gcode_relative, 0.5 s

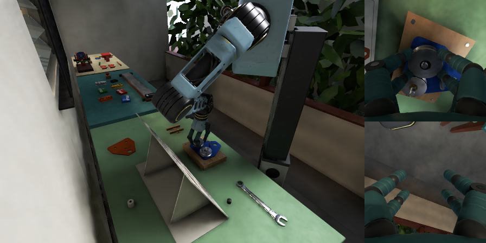R 264 -429 383, 0 0 -100, 99 -17 0, 56, tips 19 -36 130, 19 36 131, -19 36 131, -19 -36 131. L 239 100 66, 8 -2 -100, -29 -96 -1, 35, tips 19 26 131, 19 -25 130, -19 -26 130, -19 26 130. Base. Camera 1 823 620, 35 -79 -50, -92 -39 -2

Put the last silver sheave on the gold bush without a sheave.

T1 G91 G1 X0.3 Y-0.2 Z-0.1 A0.0 B0.0 C0.0 S56.7
T2 G91 G1 X-0.4 Y0.1 Z-9.5 A1.0 B3.8 C0.0 S20.3
